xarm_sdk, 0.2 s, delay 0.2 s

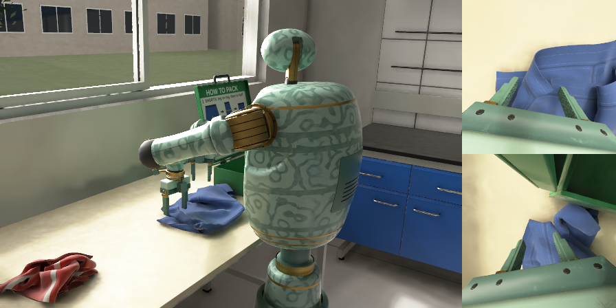R 549 -197 75, -1 0 -100, -89 -46 1, 56. L 477 47 33, 0 0 -100, -9 -100 0, 80. Base. Camera -569 1223 684, 54 -80 -27, -82 -57 3
right.set_servo_cartesian([548.8, -197.2, 74.6, 179.5, 0.2, -62.8])
right.set_gripper_position(433)
left.set_servo_cartesian([477.5, 47.3, 32.7, -179.8, 0.1, -5.4])
left.set_gripper_position(621)
base.move(0.0, 0.0, 0.0)

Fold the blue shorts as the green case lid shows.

left.set_servo_cartesian([477.4, 47.0, 29.8, -179.9, 0.0, -5.4])
base.move(0.0, 0.1, 0.0)
